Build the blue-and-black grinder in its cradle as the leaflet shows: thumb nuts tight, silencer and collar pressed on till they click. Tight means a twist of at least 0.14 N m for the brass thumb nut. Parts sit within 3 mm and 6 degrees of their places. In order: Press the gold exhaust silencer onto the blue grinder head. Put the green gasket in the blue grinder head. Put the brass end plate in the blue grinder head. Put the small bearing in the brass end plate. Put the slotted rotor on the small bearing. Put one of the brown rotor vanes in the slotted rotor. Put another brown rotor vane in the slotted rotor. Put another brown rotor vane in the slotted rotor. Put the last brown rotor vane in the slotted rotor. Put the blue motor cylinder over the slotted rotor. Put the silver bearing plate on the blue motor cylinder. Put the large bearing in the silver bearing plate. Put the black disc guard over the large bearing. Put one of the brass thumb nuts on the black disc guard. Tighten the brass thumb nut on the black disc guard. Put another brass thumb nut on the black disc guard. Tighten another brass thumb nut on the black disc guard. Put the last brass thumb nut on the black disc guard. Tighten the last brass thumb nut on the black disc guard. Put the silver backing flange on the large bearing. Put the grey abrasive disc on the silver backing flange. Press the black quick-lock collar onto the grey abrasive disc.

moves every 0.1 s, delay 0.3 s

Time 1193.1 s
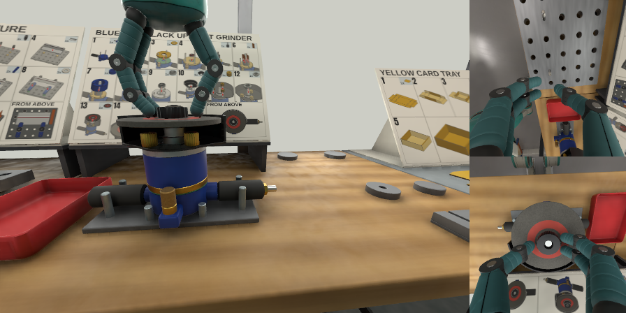C516 R477496306497600500401497490041t500470645i512529647m488528647e552446305 L376486281500600500507500600019t500519645i512482646m488482647e360442210 E494516

R509462493t500479500i500521500m500521500e506476493
R517461486500500499500i500514500
R528467478
R536474472500500499500
R539477469
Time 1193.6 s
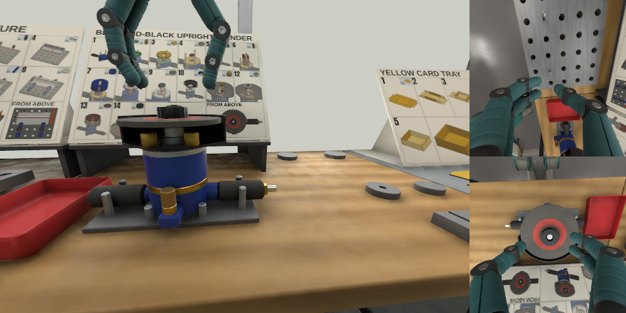C516 R479485304497600500401497490076t500453645i512546647m488545647e554440303 L376486281500600500507500600019t500519645i512482646m488482647e360442210 E494516

R538478470500500498500
R532483475
R524488481
R514493489
R506496495499500499500
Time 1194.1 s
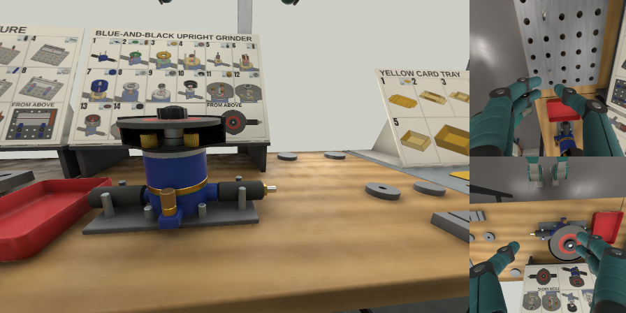C516 R497470290499600501401499490090t500446645i512552647m488553647e569431299 L376486281500600500507500600019t500519645i512482646m488482647e360442210 E494516

hold
hold
hold
hold
hold
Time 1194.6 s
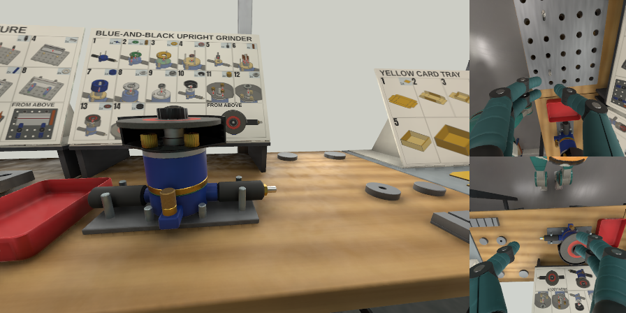C516 R504466284500600500401500490090t500446645i512552647m488553647e574429296 L376486281500600500507500600019t500519645i512482646m488482647e360442210 E494516

hold
hold
hold
hold
hold
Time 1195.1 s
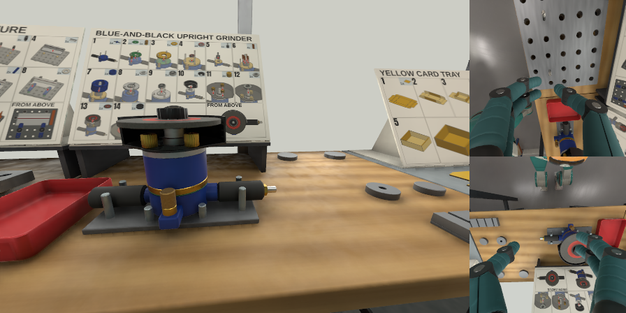C516 R504466284500600500401500490090t500446645i512552647m488553647e574429296 L376486281500600500507500600019t500519645i512482646m488482647e360442210 E494516

hold
hold
hold
hold
hold
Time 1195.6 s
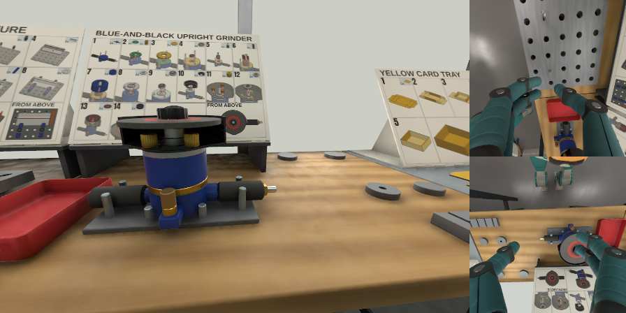C516 R504466284500600500401500490090t500446645i512552647m488553647e574429296 L376486281500600500507500600019t500519645i512482646m488482647e360442210 E494516

done
